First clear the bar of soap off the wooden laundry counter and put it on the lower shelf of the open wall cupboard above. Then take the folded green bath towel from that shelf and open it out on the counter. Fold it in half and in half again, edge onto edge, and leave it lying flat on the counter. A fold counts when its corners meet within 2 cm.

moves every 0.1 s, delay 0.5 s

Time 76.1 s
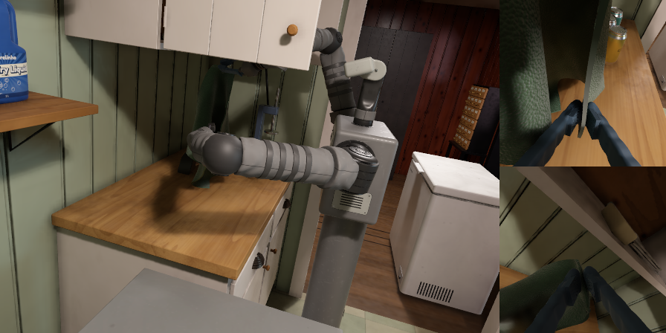C518 R478519585428524565521418554005e576484606 L486612576519556581597501476003e494559444

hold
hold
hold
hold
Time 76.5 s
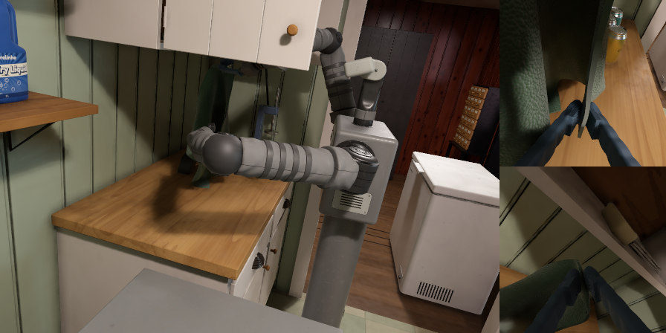C518 R478519585428524565521418554005e576484606 L486612576519556581597501476003e494559444

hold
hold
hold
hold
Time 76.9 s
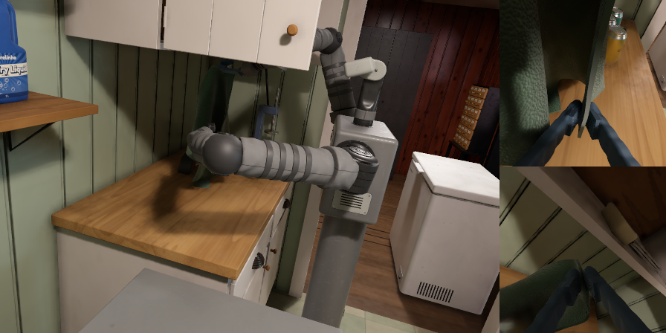C518 R478519585428524565521418554005e576484606 L486612576519556581597501476003e494559444

R499501500498500501500 L498498498500500501500
R497501501496501503500 L495496495499500503500
R495503501493502505500 L491492491499499505500
R494504502489503507500 L487489488499499507500
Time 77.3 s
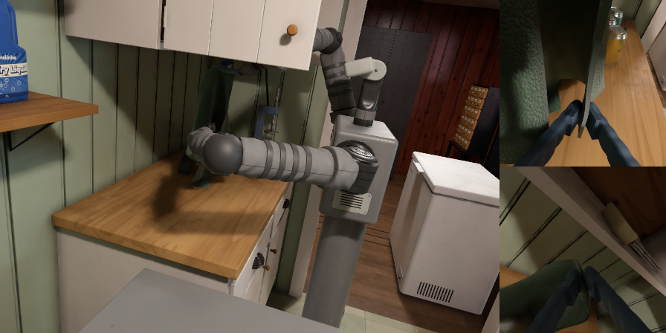C518 R478519585428524565521418554005e576484606 L486612576519556581597501476003e494559444

R492506503485504509500 L483484484499499510500
R491507504481504511500 L479481481499499512500e509477484
R488509504478505513500 L475477476498498515500
R487509504475506515500 L471474473498498517500
R485510504473507516500 L469472471498498519500
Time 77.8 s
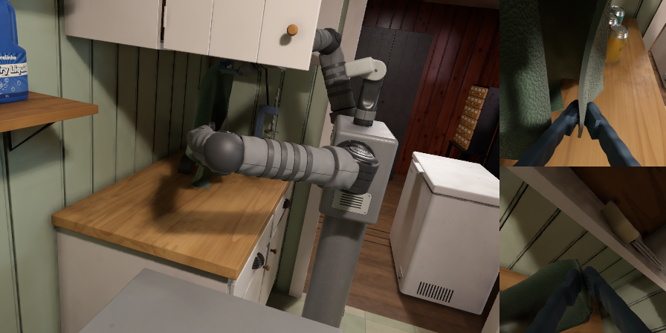C518 R477520585428525564523421557005e575484607 L484611574517557580597503477003e494558443

R485510505472507517500 L468470470498498519500
R485511505471507517500 L468470470498498520500
R485511505471507517500 L468470470498498520500
R484511505471507517500 L467469469498497520500
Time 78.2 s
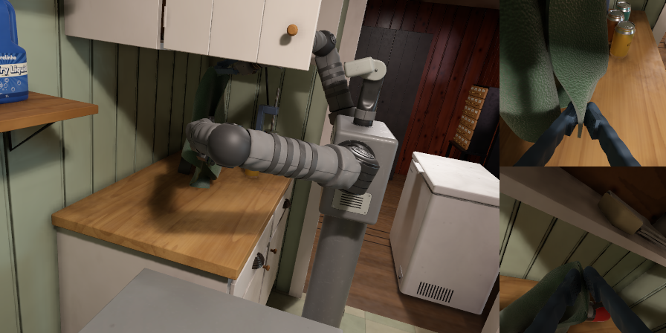C518 R475522586428530562534437570005e571487611 L478605568509560580596515478003e497552438

R484511505471507517500 L466469469498497520500
R484511505471507517500 L466468468498497520500
R484510505471507518500 L467468469498498520500
R484510505471506518500 L467469469498498520500e518489480
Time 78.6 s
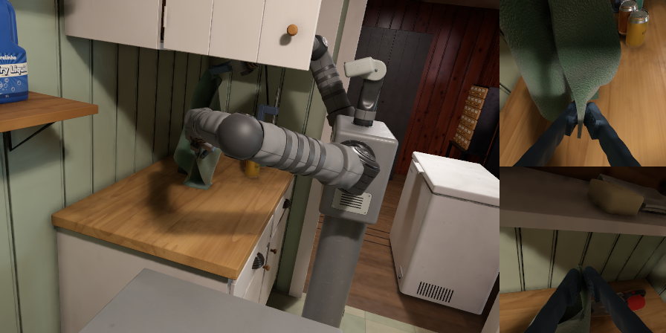C518 R470525587426537557549471582004e565493618 L468595558493562578591536479003e503543430

R484510505471506517500e490522524 L467469469498498520500e517490481
R484510505471506517500e492521522 L467469469498497519500e517492482
R484510505471507517500e492521521 L467468469499497519500e516494482
R485510505471507517500e495519519 L467469469499497519500
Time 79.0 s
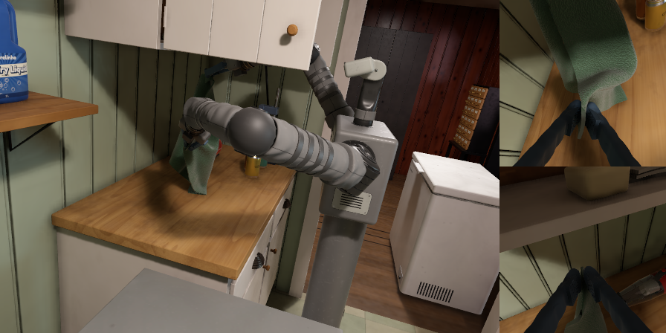C518 R465528588424541551557501582004e561498624 L459587549480562576584551481003e507540425

R484511505470507517500e495519519 L466468469499497520500
R485510505471507517500e496519518 L467468469498497520500
R484510505471507517500e497517517 L468469469498497520500
R484510505471507517500e498516515 L468469469498497520500
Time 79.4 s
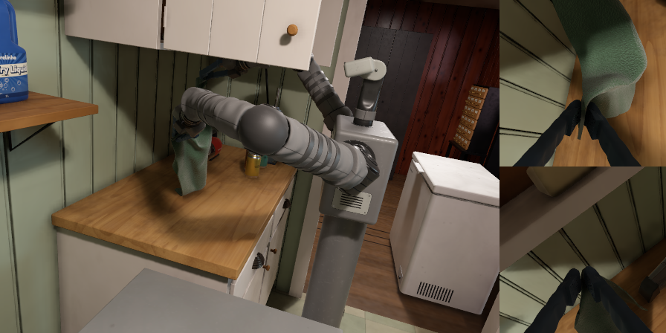C518 R460531590420542544559536573004e557505631 L450578540466558574572566481003e512537419

R484509505471507517500e500514514 L468469469498497520500
R484510505471506517500e497517514 L468468469498498520500
R484510505472506516500 L467468471498498519500
R481511507474506515500 L465470474499498517500
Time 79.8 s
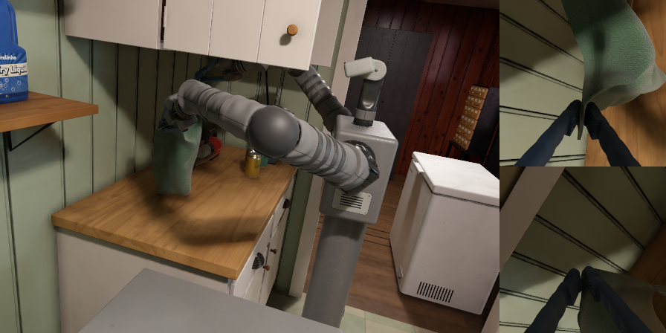C518 R456534591416541537555565553004e555511637 L440568530453551572558579481003e517536414

R477511508477505514500 L463470478499498515500
R471513511480505512500 L459472484499498513500
R466515514484504510500 L456472490499498511500
R462516515488503507500 L454474497500499509500
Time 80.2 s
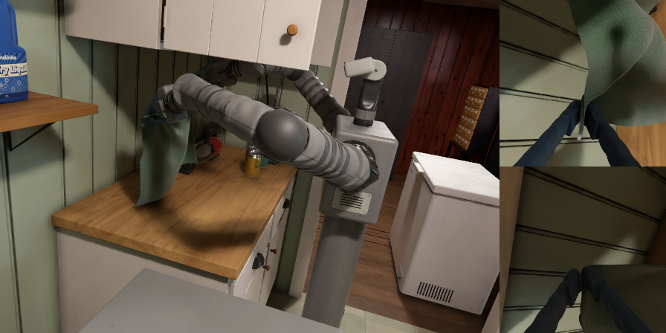C518 R450538592412536530543587522004e554517642 L429558519441542569539590480003e521537410

R461516516 L455477501500499506500
R464515515496500503500e486520498 L459481505
R468513514 L465485506
R475510511 L473489506
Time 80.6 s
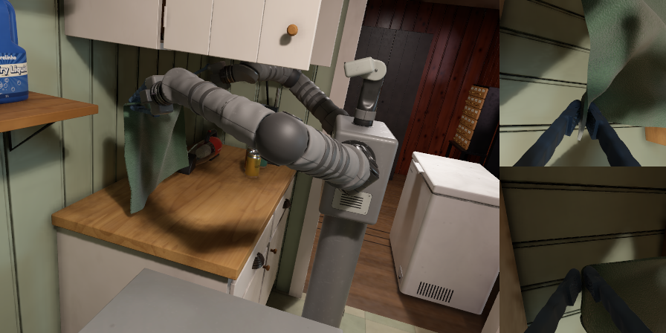C518 R443541595409532528534594501004e551523645 L420550514435535567528594479003e521538410

R481507508 L480492505
R488504504500500500500
R494501502
R498501501
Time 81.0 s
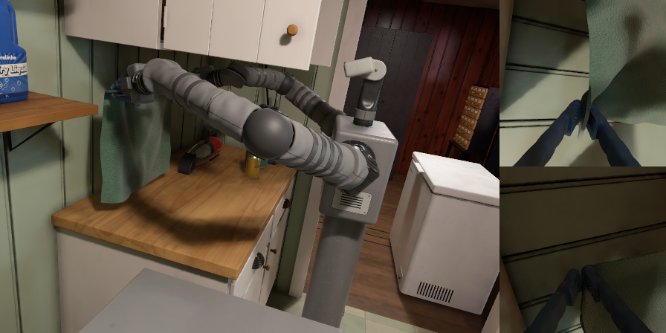C518 R432546599409530527529595492004e545532645 L406543513432531567522595478003e515538416

L499499500
hold
hold
hold
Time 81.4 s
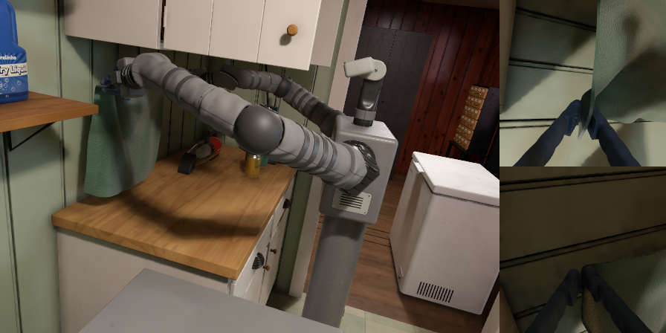C518 R426548601408530526529595492004e543535644 L400541515432531567522595479003e510538422

hold
hold
hold
hold
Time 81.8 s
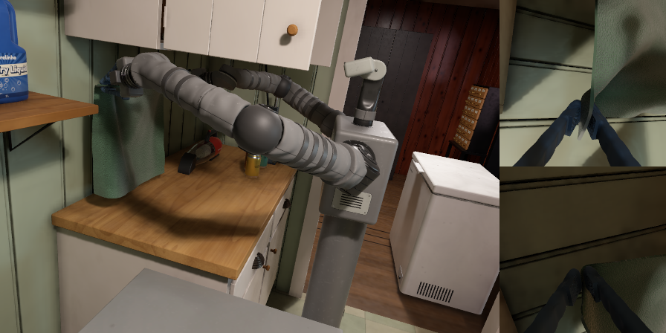C518 R426548601408530526529595492004e543535644 L400541515432531567522595479003e510538422

hold
hold
hold
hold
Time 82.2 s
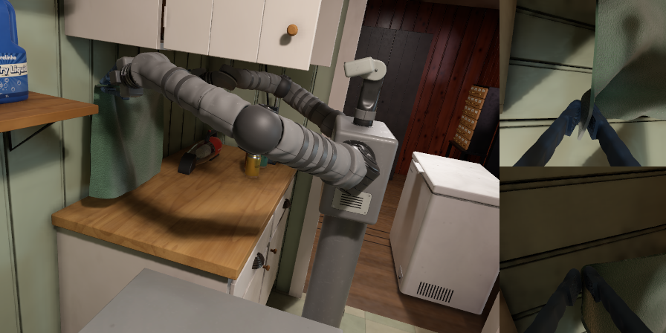C518 R426548601408530526529595492004e543535644 L400541515432531567522595479003e510538422

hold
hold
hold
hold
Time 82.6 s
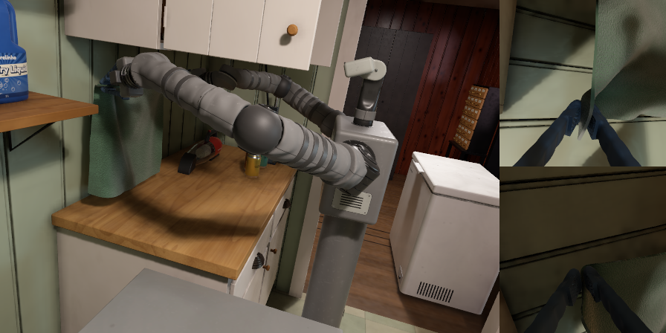C518 R426548601408530526529595492004e543535644 L400541515432531567522595479003e510538422

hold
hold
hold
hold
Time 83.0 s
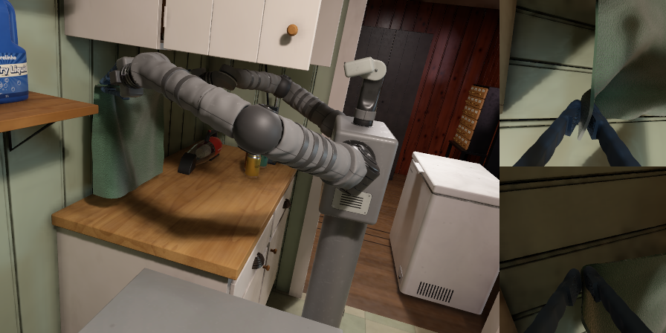C518 R426548601408530526529595492004e543535644 L400541515432531567522595479003e510538422

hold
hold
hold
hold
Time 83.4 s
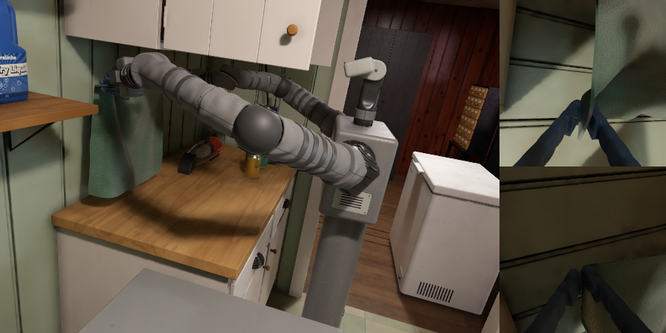C518 R426548601408530526529595492004e543535644 L400541515432531567522595479003e510538422

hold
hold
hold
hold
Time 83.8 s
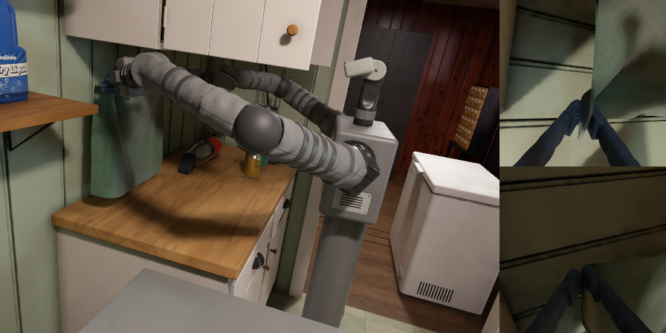C518 R426548601408530526529595492004e543535644 L400541515432531567522595479003e510538422

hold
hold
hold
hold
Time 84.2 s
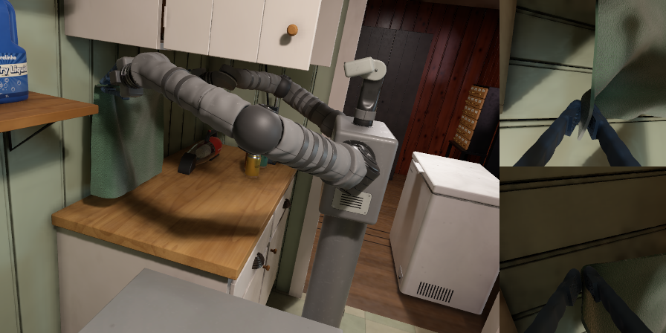C518 R426548601408530526529595492004e543535644 L400541515432531567522595479003e510538422

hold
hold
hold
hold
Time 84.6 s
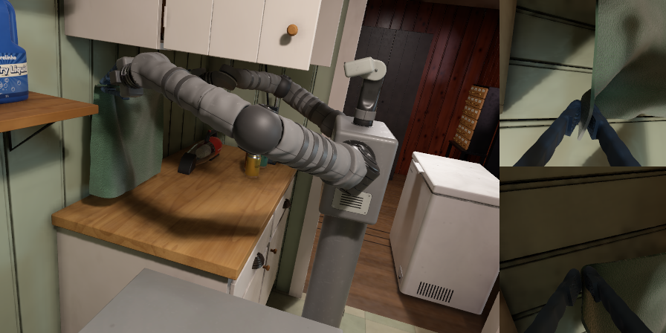C518 R426548601408530526529595492004e543535644 L400541515432531567522595479003e510538422

R501500500 L501500500
R503503499 L503503499
R506506498499500499500 L506507498499500499500
R512512496499500497500 L511514495498500498500
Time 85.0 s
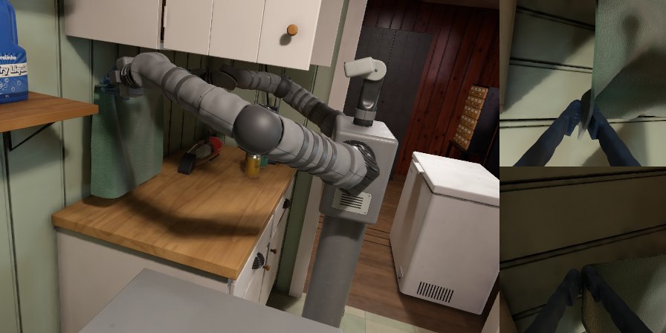C518 R426548601408530526529595492004e543535644 L400541515432531567522595479003e510538422

R518517495498500495500 L517520493496500497500
R525524492498500494500 L524529490495500496500e514498482
R531530491497501492500 L530536488494500495500e517498479
R537537489497501490500 L537543486493501493500
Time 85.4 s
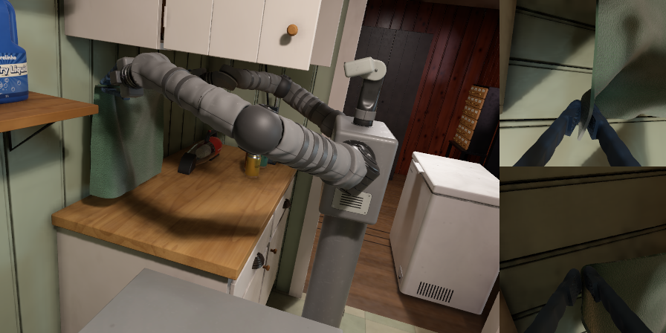C518 R426548601408530526529595492004e543535644 L400541515432531567522595479003e510538422

R542542488496501489500 L542550484492501492500
R545545487496500488500 L545553482491501491500
R547546486496500488500e508501508 L546554482491500491500
R547546486496501487500e506500506 L547554482491499490500
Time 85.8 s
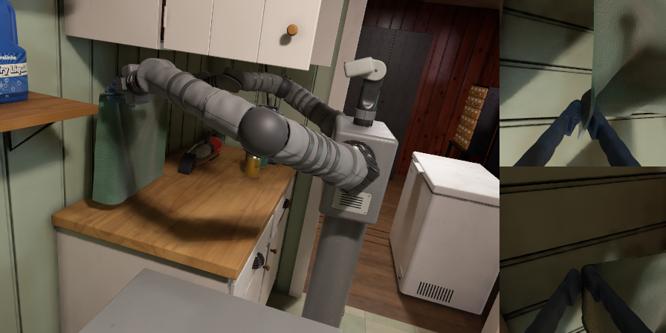C518 R431553600410535526533594490004e544535646 L405547513433535565525594476003e512538419

R548546485495501486500e505500504 L548553482490498489500
R550546485495502485500 L549552482490495487500e517510481
R552546484494502484500 L551551481490493486500
R553545483494502482500 L552550480490490484500
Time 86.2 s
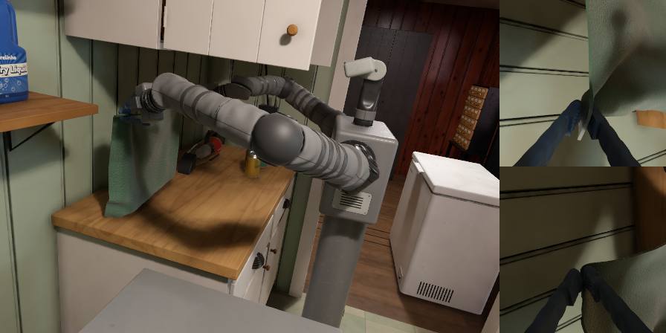C518 R444566596414545525543589487004e546536649 L418562508436545562532589469003e519538411

R554545482493503481500 L553548479490488483500e510511488
R555544482492503480500 L554546480490486481500
R556544482492504480500 L555545479490484480500
R557543481492504480500 L556544479490483480500
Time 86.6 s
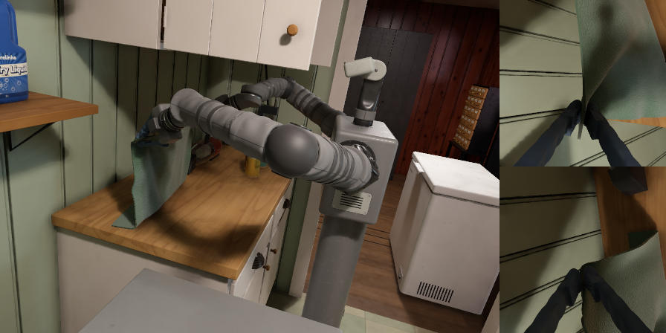C518 R459580592421557523555582483004e548536651 L432578503440557556542582462003e525541404

R557544481492504479500 L557544479490482479500
R558544480491504479500e493518500 L557544478490482479500e497503502
R558544481491504479500 L557544478490482479500
R558543481491504479500 L557544478489483479500
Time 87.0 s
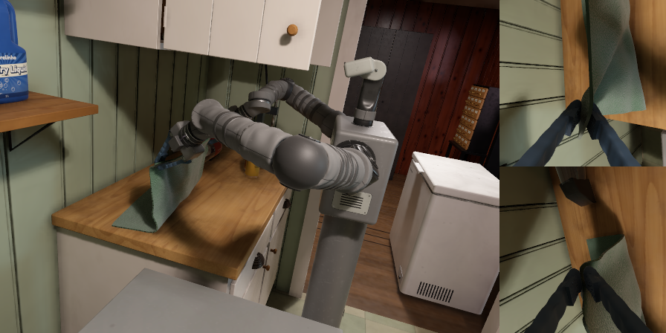C518 R475593587434572521568569476004e548538651 L448592498445572543561570461003e529545400

R557543481492503479500 L557544479490483479500
R555542481492503480500 L556543480490484480500
R553540482492503482500 L554541481491485482500e491508505
R549538483493503483500 L550539482492487483500
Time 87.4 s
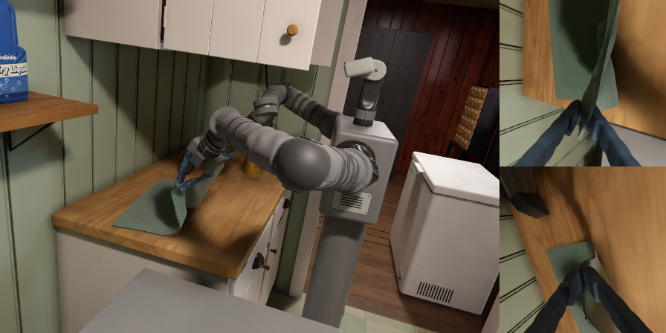C518 R492606582452586517580551468004e546543651 L466606492455586526580551469003e530546399

R546537484494502485500 L547537484493489485500
R541534486495502487500 L541535485495492487500
R537532487495501490500 L537533487496494489500
R531528489496501492500 L531529489497497492500
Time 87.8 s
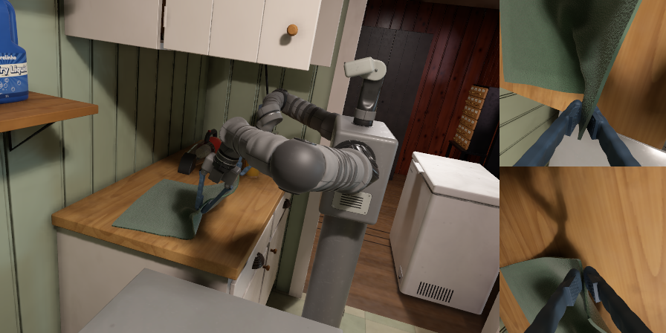C518 R510619577472595511587531462004e543551652 L483619486471595511593531480003e529547400

R526525491497500494500 L527526491498498493500e502518495
R521521493497500495500 L522521493e503518494
R517517494498500496500e500521500 L518518494500499496500
R513513496e500519500 L513513496500500497500
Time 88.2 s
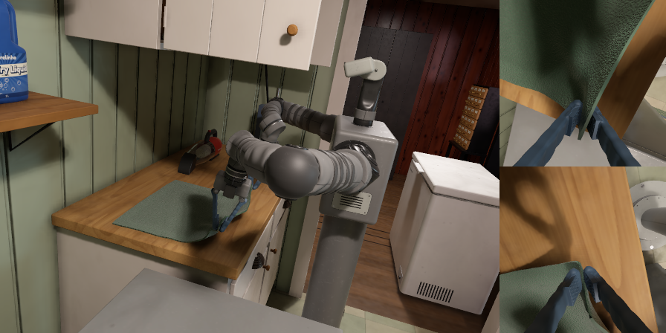C518 R524631573487599506590515458004e542561652 L497630482485599503598515489003e527550400

R509509497499500498500e500515499 L508509497500500497500
L505506498
hold
hold
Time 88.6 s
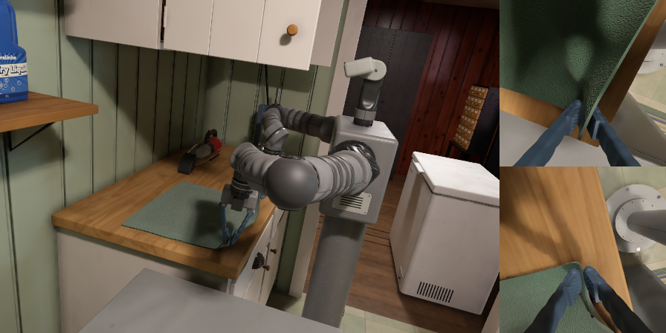C518 R532638570493600503590508458004e541568651 L505638479492600500599508491003e527555399

hold
L500500500
hold
R501501500500500500540 L500500500500500500540
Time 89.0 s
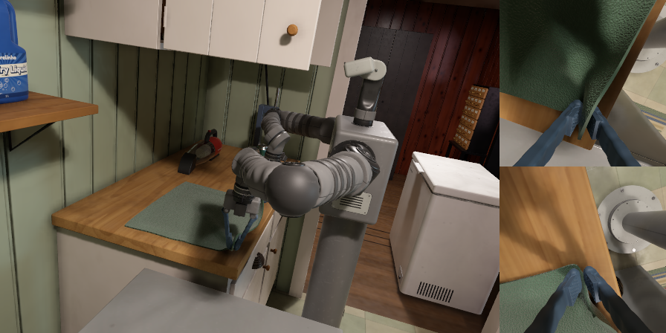C518 R534641569495600502590505458004e541573651 L508641478494600501599506491003e528557398

R500501500500500500540 L500500500500500500540
R500501500500500500540 L500501500500500500540
R500501500500500500540 L500500500500500500540
R500500500500500500534 L500500500500500500533
R500500500
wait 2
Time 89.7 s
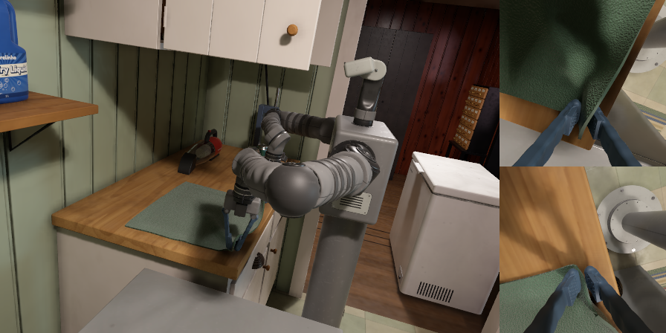C518 R535641569495600502590505458016e541574651 L508641478494600501599506491017e528558398

R500500500
R502499501 L500499499500501499500
R504498501500498499500 L501498496499502498500
R509496503499496496500 L503496492499505496500
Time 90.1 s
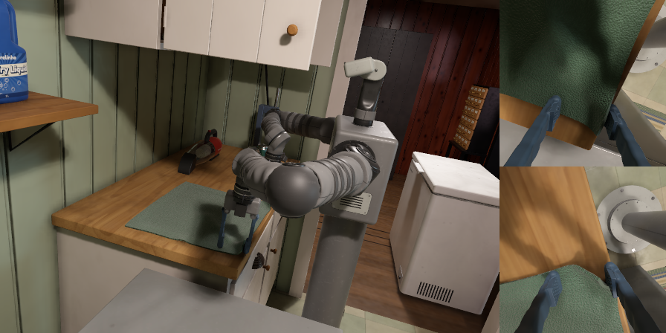C518 R535641569495600502590505458062e541574651 L508641478494600501599506491062e528558398

R514494505498494494500 L505494487499508494500
R518489507497492493500 L506489483499510492500
R520483507497492493500 L507483482498510492500e515505489
R514472505498494494500 L505472487498508494500
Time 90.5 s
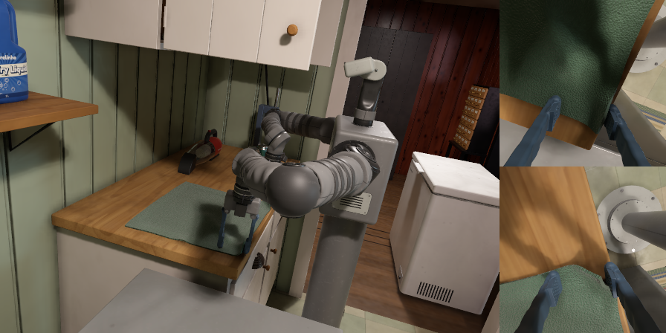C518 R535641569495600502591505458062e541574651 L508641478495600500599505491062e528558398

R505463502 L501463495
R489457503500498498500 L488457504
R473456506500499500500 L475456511500502500500
R457460510500499501500 L460460518500502501500
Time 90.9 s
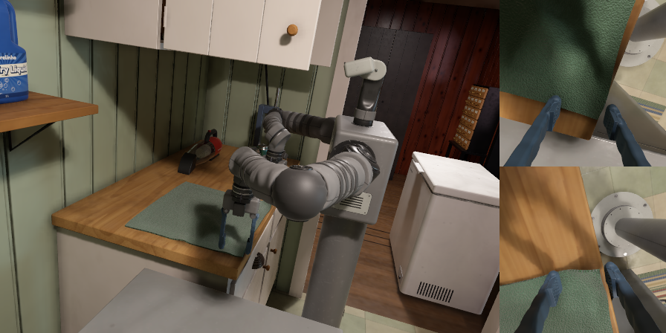C518 R539639571500600500593500463062e543573654 L509639474501600500599499483062e531558396

R445466513500499502500 L449465523501503501500
R438473515501498502500 L442473527501503502500e467472533
R433480516 L438480528501503502500
R433486516501498502500 L437486528501503503500
